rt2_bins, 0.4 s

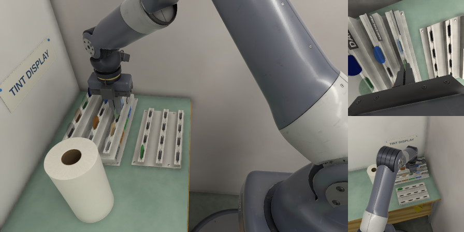R 508 -320 72, -1 1 -100, -100 1 1, 2. Base. Camera 317 182 563, 2 -71 -71, -100 -6 3

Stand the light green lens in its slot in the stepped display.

0 128 128 121 128 128 128 255 128 128 128
